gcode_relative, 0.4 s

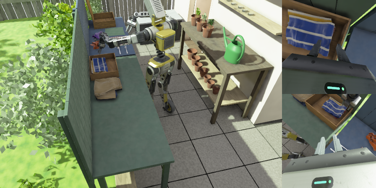R 477 79 1107, -12 71 -70, 89 39 24, 25. L 544 453 939, 3 45 -89, 93 -33 -14, 50. Base. Camera -1401 1300 2112, 60 -44 -66, -61 -79 -3

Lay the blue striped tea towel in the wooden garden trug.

T2 G91 G1 X-20.2 Y2.7 Z25.9 A-4.6 B-3.5 C-2.0 S50.2
